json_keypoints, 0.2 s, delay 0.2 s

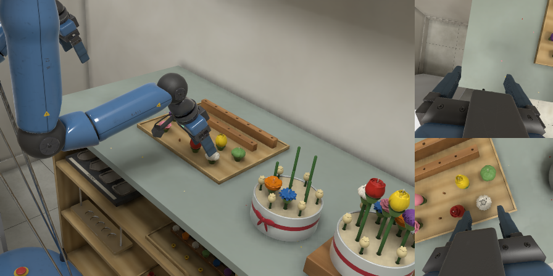R 478 -285 78, 49 -9 -87, -18 -98 0, 57. L 400 238 194, 41 3 -91, -2 -100 -4, 94. Base. Camera -297 -1005 739, 63 58 -52, 71 -70 8
{"right": {"points": [419.1, -274.3, 181.9, 485.2, -247.2, 78.1, 471.0, -323.0, 77.9]}, "left": {"points": [351.0, 234.2, 303.3, 398.7, 181.0, 191.3, 400.9, 294.8, 196.1]}, "base": [0.0, 0.0, 0.000]}

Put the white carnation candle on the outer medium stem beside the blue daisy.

{"right": {"points": [439.9, -278.9, 153.0, 506.0, -251.7, 49.2, 491.9, -327.5, 49.0]}, "left": {"points": [350.9, 234.4, 303.2, 398.6, 181.1, 191.2, 400.9, 295.0, 196.1]}, "base": [-0.1, -0.1, 0.000]}
